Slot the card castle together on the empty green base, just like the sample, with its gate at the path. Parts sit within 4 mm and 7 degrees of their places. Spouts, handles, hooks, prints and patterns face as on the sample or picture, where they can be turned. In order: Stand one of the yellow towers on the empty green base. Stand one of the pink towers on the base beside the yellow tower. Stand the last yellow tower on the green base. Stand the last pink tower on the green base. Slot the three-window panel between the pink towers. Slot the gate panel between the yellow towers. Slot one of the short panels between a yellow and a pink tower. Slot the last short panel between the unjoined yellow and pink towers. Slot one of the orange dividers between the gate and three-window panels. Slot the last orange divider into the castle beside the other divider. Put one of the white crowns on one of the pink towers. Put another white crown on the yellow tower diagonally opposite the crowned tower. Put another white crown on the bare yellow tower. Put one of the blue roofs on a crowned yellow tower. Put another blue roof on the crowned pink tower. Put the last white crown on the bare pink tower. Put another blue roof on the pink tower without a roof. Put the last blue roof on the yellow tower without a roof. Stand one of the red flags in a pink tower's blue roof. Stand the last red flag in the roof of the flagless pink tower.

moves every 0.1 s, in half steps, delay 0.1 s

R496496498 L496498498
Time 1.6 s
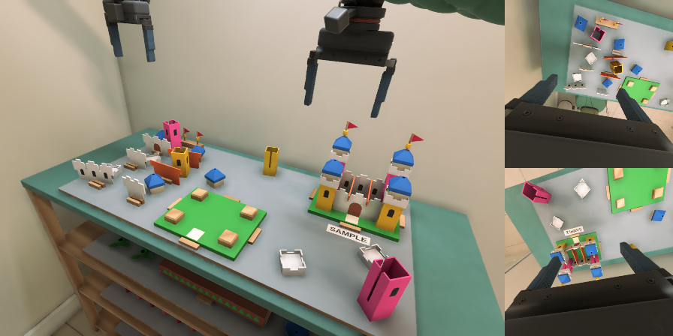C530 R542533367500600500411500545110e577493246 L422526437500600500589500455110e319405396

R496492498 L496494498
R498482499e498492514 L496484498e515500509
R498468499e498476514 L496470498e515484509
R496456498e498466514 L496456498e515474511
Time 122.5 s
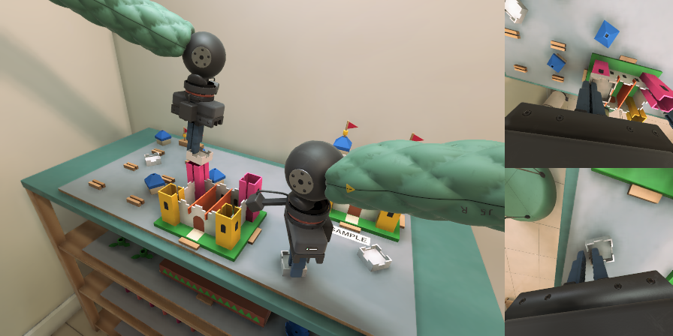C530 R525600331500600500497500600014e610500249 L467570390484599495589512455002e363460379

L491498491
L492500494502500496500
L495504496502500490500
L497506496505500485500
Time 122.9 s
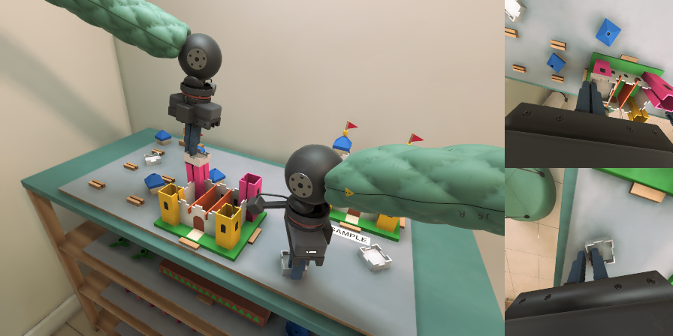C530 R525601331500600500497500600014e610500249 L466571389486599496589510455002e361459379

L497510496507500481500
L499510497508500484500
L501508498505500489500
L502504496
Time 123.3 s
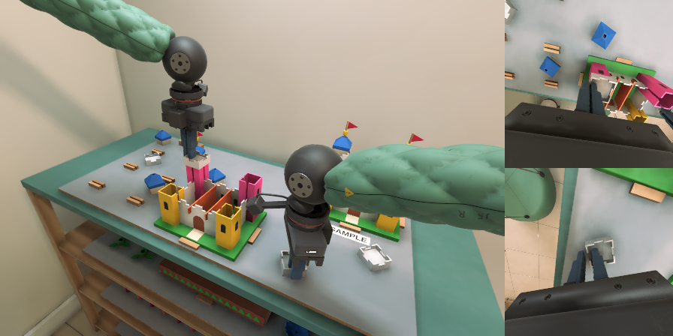C530 R525601331500600500497500600014e610500249 L466574389499600500589501455002e354461377

L502502496
hold
hold
hold
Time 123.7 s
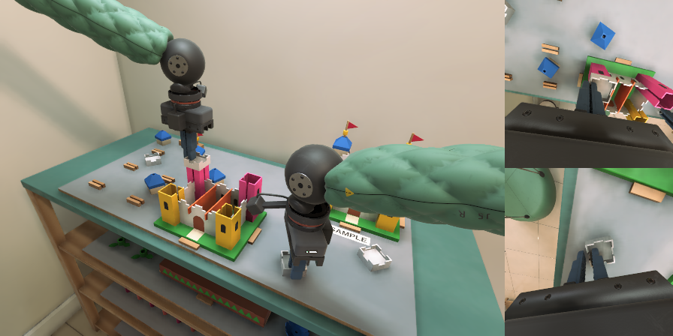C530 R525601331500600500497500600014e610500249 L466574389500600500589500455002e353462376

R499498497500500500486 L501498498500500500512
hold
L502496496
hold
hold
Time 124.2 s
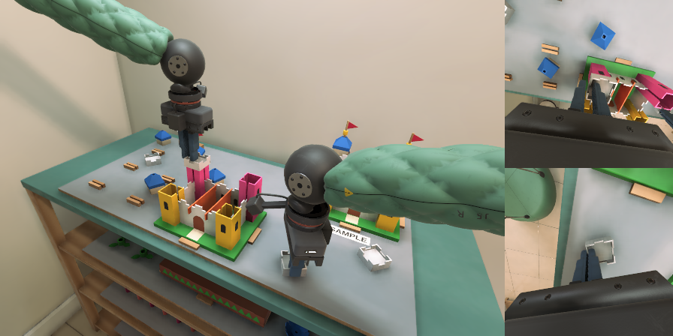C530 R525602331500600500497500600002e610501249 L466574389500600500589500455014e353462376

R501496498 L499492497
R501484498 L499480497
R496464498500502500500 L496466500500498500500
R487436500500506500500 L482458514502490501500
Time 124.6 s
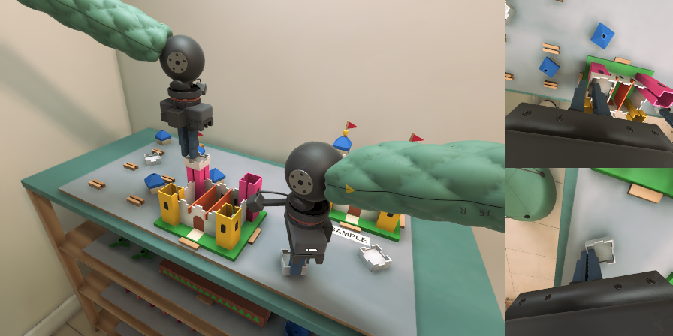C530 R525600331500600500497500600002e610500249 L466573389500600500589500455014e352461376

R471414506500510500500 L466460530502480501500e478480496
R444406516500520500500 L440482552500466500500e468490489
R417408525500530500500 L417508574500454500500e459502483
R401426531499536497500 L405532586500448500500e460512481
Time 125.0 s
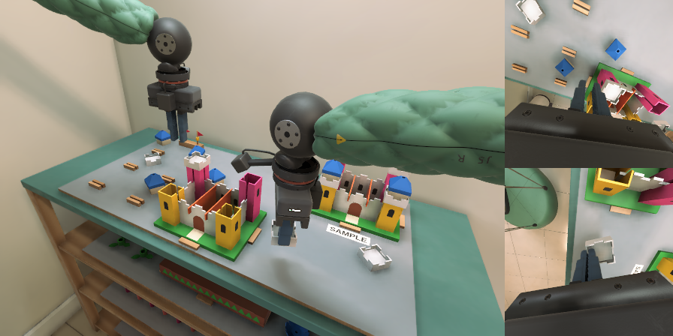C530 R516581334500600501509499600002e610496253 L456566398499600500597501474014e345457374

R396442533501540494500 L403542589501446498500e468518483
R407460529504536491500 L407548585501448498500e478522485
R423476523508530488500 L409552581500450500500e491524491
R449500516509522486500 L420552571502454501500
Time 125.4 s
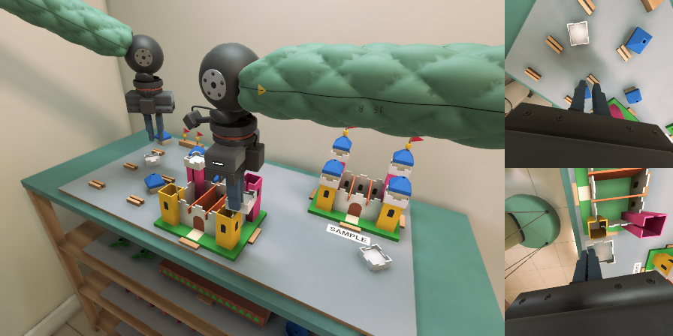C530 R494570341506600502536496593002e597500269 L434577418500600500599500515014e335459369

R470518508506514487500 L431552563502458501500
R488522503505508489500 L447552548502468501500
R498520499503502493500 L467550529502482501500
R504514497502500496500 L485538513502492501500
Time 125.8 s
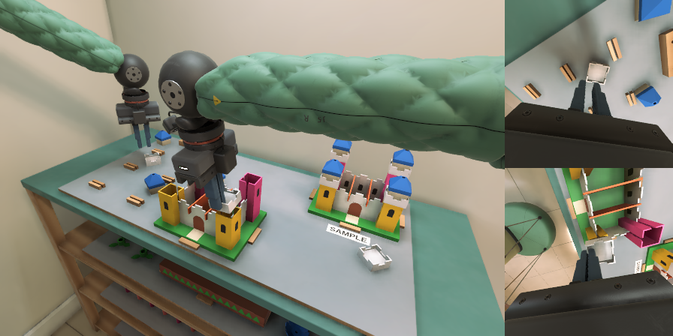C530 R488573343514599505544489589002e588503277 L421588430500600500592500540014e333465367

R502506496 L496524503
L502512496e526510510
L502502496e523508508
hold
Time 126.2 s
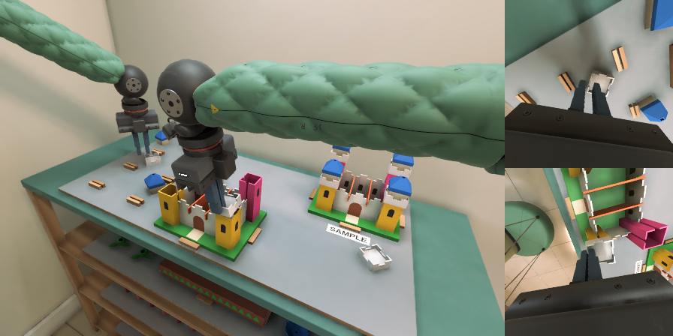C530 R488576343516599505544488589002e587504277 L418596432500600500590500544014e335468367

hold
hold
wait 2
R502502501 L504508495
R501508503502498501500 L505520494
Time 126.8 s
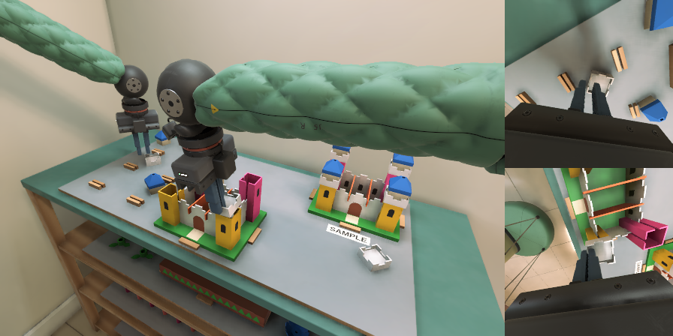C530 R488576343516599505544488589002e587504277 L419596432500600500590500543014e335468367

R502508501 L504524495
R503506499 L501520498
R507502499 L500510496
R511500501
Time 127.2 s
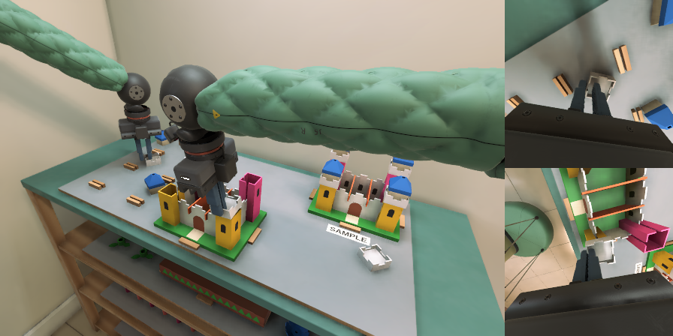C530 R488578344515599506544488589002e587505276 L419600432500600500590500543014e338471368

R508500502498500504500
R504502500496500509500 L501494498
R505504498495500515500
R503502499495500520500
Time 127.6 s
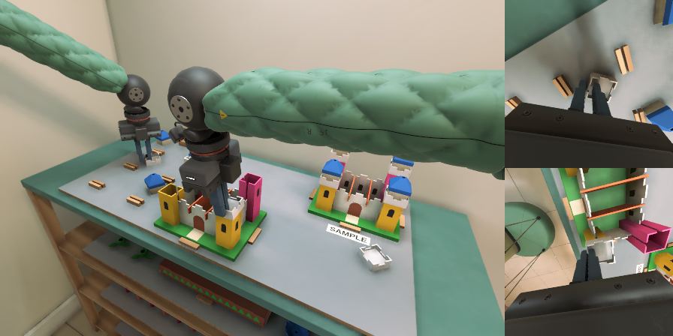C530 R490578345513599505544490589002e588505275 L419601432500600500590500543014e338471368

R500502496496500518500
R497504492497500512500
R496504494
R498504495
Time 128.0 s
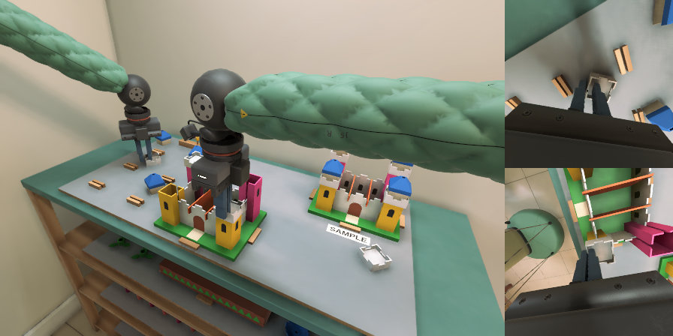C530 R490580344501600501544499590002e591506270 L419601432500600500590500543014e338471368

hold
hold
hold
R501500498500500500540 L501496498500500500486
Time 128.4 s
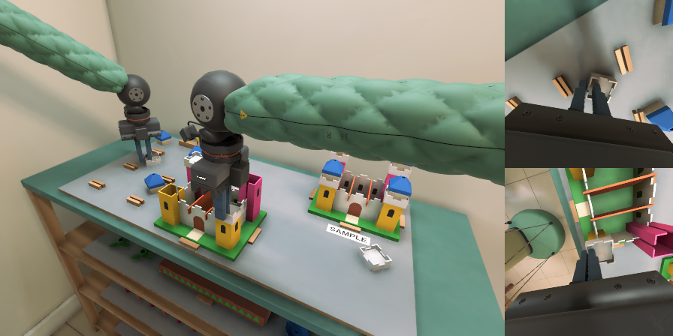C530 R490580344500600500544500590002e591507270 L419601432500600500590500543014e338471368

R501500498500500500540
R499498497500500500540
R501498498502500501524
R501498498
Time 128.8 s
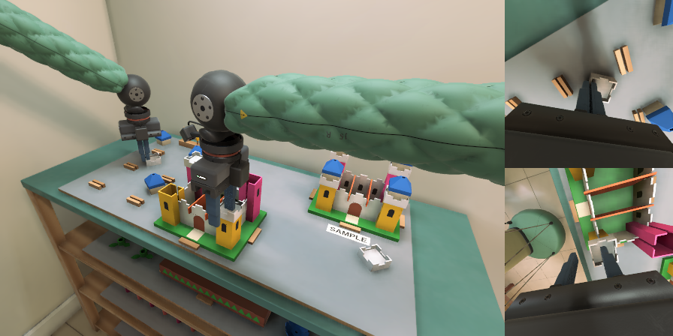C530 R490580344500600500545500590052e591507270 L419601432500600500590500543002e338471368

R502494496
R501482498
R499468502
R494456526499504497500
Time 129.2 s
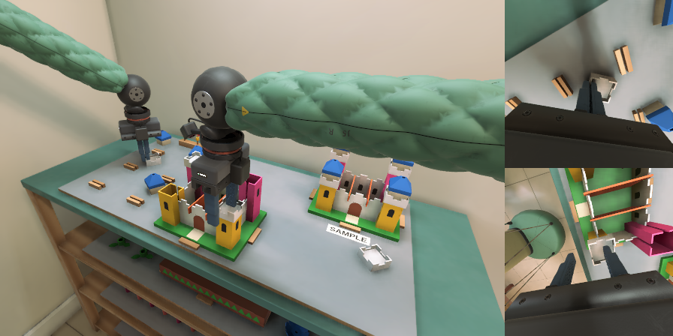C530 R490579344499600501545500590052e592506270 L419601432500600500590500543002e338471368

R490452555499508497500
R483456589500512500500
R478464613500516500500 L502494496
R475470625500518500500 L502480496
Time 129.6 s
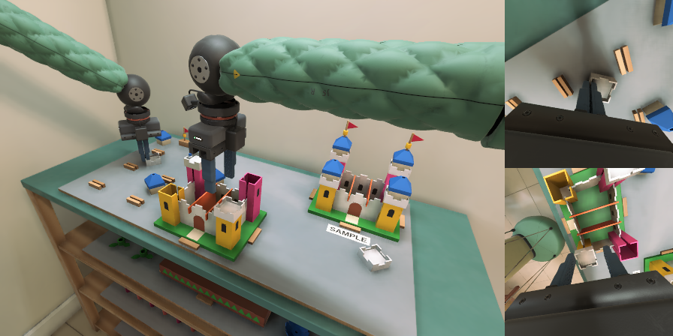C530 R487569360500600500551500586052e587502279 L419601432500600500590500543002e338471368

R476474628502518501500 L503460493
R477480624502518501500 L512432475500508500500e490474502
R480488614503518499500 L523412451500518500500e484462501
R481506602503516499500 L539406426500526500500e486462502
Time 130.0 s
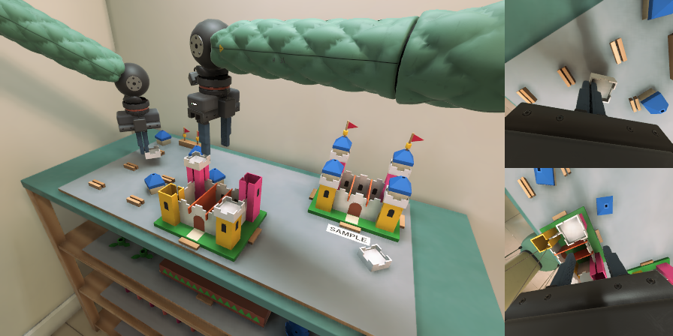C530 R481565388500600499562500578052e571499294 L421591429500600501592500539002e334467367

R486534582502512501500 L550414407500534500500
R491568558502508501500 L558424395499540502500
R496588536503506499500 L561436389497542501500
R499588517 L564444382499546502500e517490510
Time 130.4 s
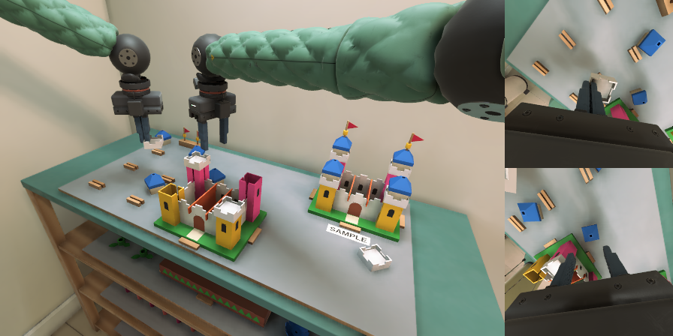C530 R478572404500600499568501573052e555499304 L430575412500600501598500518002e328458366

R502570505 L564450382501546503500e525488516
R504546497 L563458384505544504500e536494521
R501526494 L563470384508544506500e548504525
R500510496 L558488395511542505500e556510526
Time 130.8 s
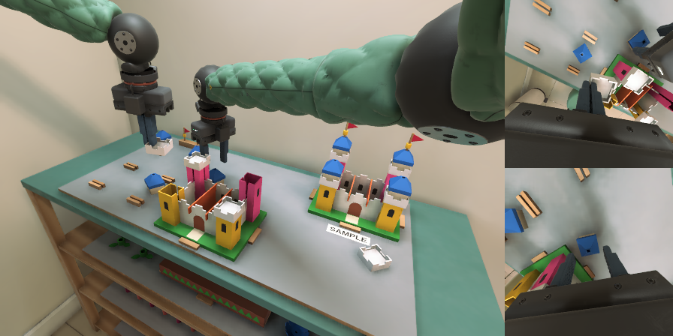C530 R478589407500600500569500572052e547505303 L444565386499600503599502483002e332455368

R499506497 L549512410510536507500
R501502498 L532534440508524506500
L519548465509514504500
L507540486507506503500
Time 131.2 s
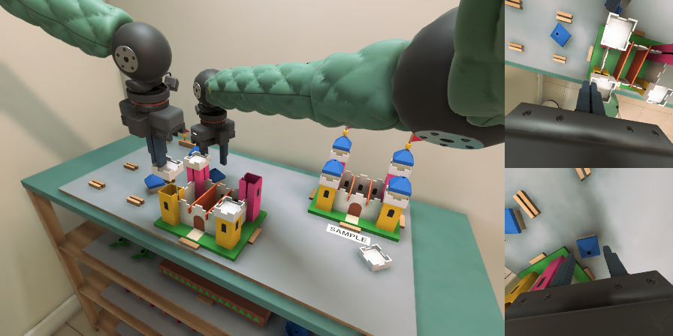C530 R478591407500600500569500572052e546505303 L455567368496599512590509458002e343459373

L503524495505500503500
L499512497
L500506496
hold
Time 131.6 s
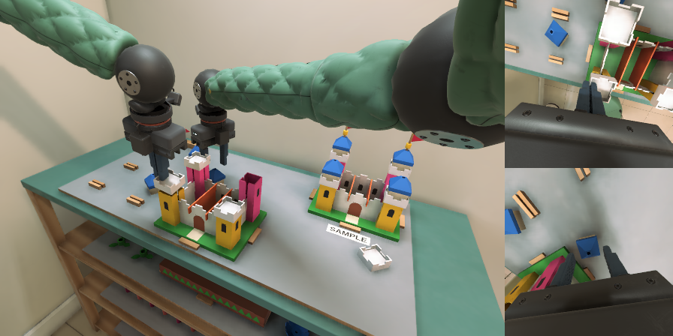C530 R478591407500600500569500572052e546505303 L455574366494599516589512457002e347464374

hold
hold
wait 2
R499504497 L502502496503502499500
R500516496 L503508495503504499500e512502503
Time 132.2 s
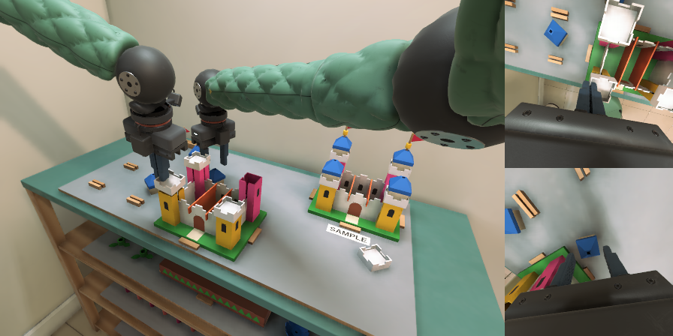C530 R478591407500600500569500572052e546505303 L456574366494599516589512457002e347464374

R500530496 L502510496503504499500
R501538498499500502500 L501506498
R501530498 L498504504
R501516498 L498500508
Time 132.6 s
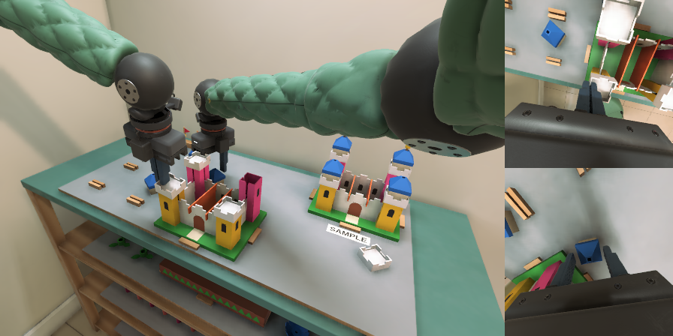C530 R478598407500600500569500572052e543508303 L456577366496598517589512455002e348464374

R500506496 L499500506496500498500
R500500496 L501502503490500498500
L500506500485498495500
L500508500483498494500
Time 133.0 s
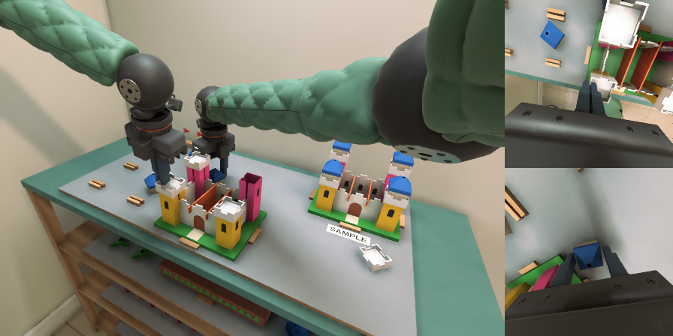C530 R478601407500600500569501572052e542509303 L455578367497599513588509454002e347464373

L500508496485500495500
L501506494490500498500
L503504495495500497500
L502504496
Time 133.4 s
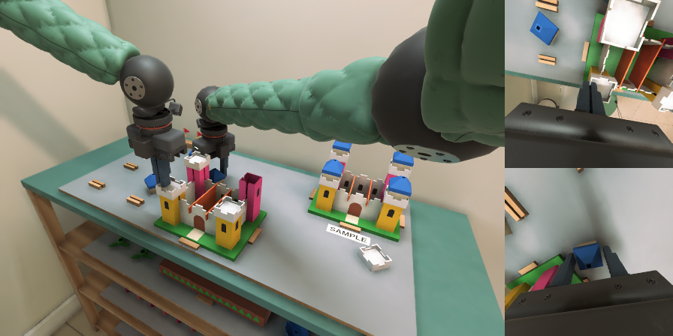C530 R478601407500600500569501572052e542509303 L455580367500600502589501454002e345465372

hold
hold
hold
R501496498500500500488 L501500498502500501540
L501498498502500501540
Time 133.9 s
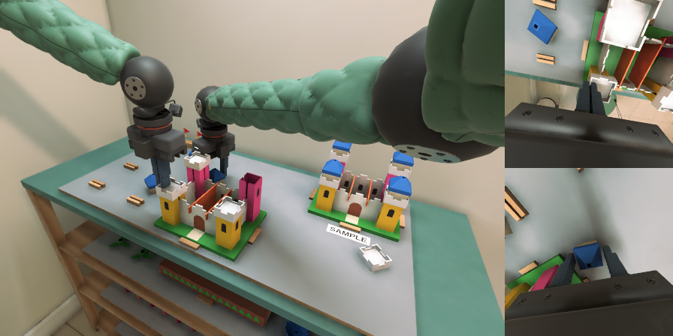C530 R478600407500600500569500572052e542509303 L455580367501600501589500454002e344465372

L501498498500500500540
R500496496 L500498496501500498540
L500496496503500499528
R500494496 L500492496
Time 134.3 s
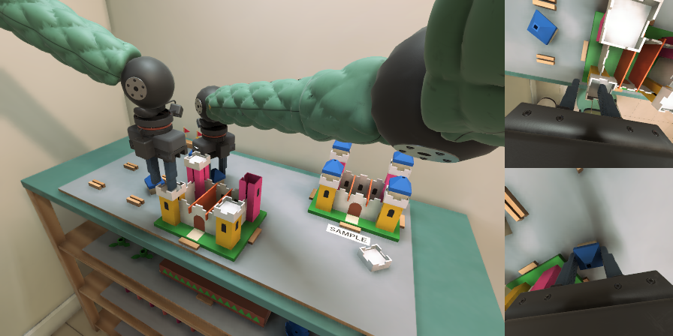C530 R478600407500600500569501572042e542509303 L456580367501600501589500454043e344465372

R502478496 L501482498500500500500
R502456496 L496472503
R502424496 L483468518500502500500e485476499
R502398492 L463470540500504500500
